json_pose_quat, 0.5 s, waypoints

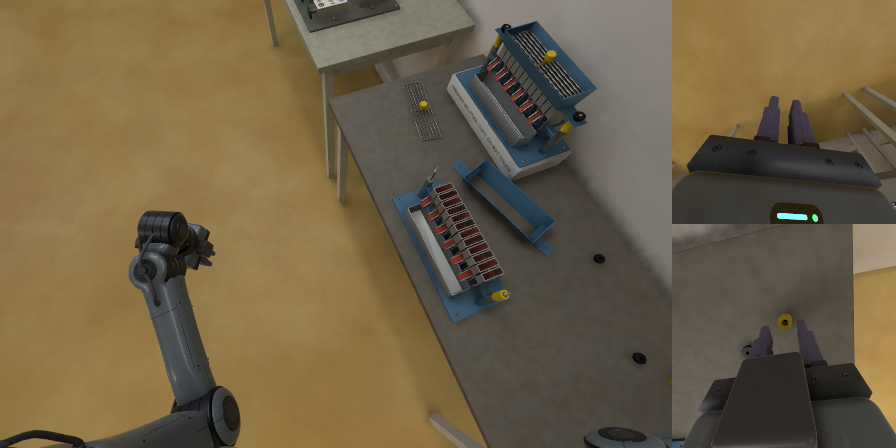R 253 -843 66, 17 -30 -94, -87 -50 0, 38. L 361 370 108, 0 0 -100, 100 0 0, 17. Base. Camera 215 9 867, 36 6 -93, 16 -99 0
{"right": {"position": [0.253, -0.843, 0.066], "rotation": [0.088, 0.852, -0.493, 0.152], "gripper": 0.038}, "left": {"position": [0.361, 0.370, 0.108], "rotation": [0.000, 0.708, 0.706, -0.002], "gripper": 0.017}, "base": [0.000, 0.000, 0.000]}

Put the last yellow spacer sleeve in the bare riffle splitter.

{"right": {"position": [0.256, -0.850, 0.038], "rotation": [0.088, 0.852, -0.493, 0.151]}, "left": {"position": [0.361, 0.370, 0.107]}}
